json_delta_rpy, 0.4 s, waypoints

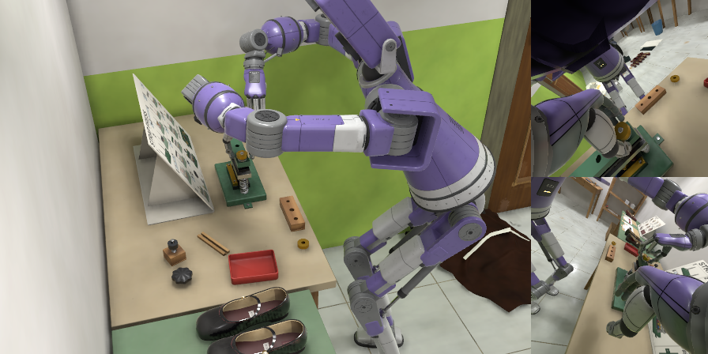R 420 -221 141, 0 0 -100, 0 100 0, 49, tips 15 15 124, 24 79 126, 7 79 126, -10 40 66. L 464 24 157, 0 0 -100, 100 7 0, 39, tips 15 -20 124, 24 -74 126, 7 -74 126, -10 -40 66. Base. Camera 335 1490 1155, 4 -80 -59, -100 -2 -3

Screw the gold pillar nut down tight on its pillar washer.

{"right": {"position": {"x": -0.8, "y": -0.2, "z": 0.1}, "rotation": {"roll": -0.3, "pitch": -0.1, "yaw": 0.0}, "grip": 0.52, "thumb": {"thumb_x": 0.1, "thumb_y": -0.8, "thumb_z": 0.0}, "index": {"index_x": 0.0, "index_y": 0.5, "index_z": 0.0}, "middle": {"middle_x": 0.0, "middle_y": 0.6, "middle_z": 0.0}, "ring": {"ring_x": 0.1, "ring_y": -0.2, "ring_z": -0.8}}, "left": {"position": {"x": 0.1, "y": 0.0, "z": 0.6}, "rotation": {"roll": -0.1, "pitch": -0.1, "yaw": 51.9}, "grip": 0.41, "thumb": {"thumb_x": 0.3, "thumb_y": -0.3, "thumb_z": 0.0}, "middle": {"middle_x": 0.0, "middle_y": 0.6, "middle_z": -0.1}, "ring": {"ring_x": 0.0, "ring_y": 0.0, "ring_z": 0.2}}, "base": {"forward": 0.0, "left": 0.1, "turn_left": 0.0}}
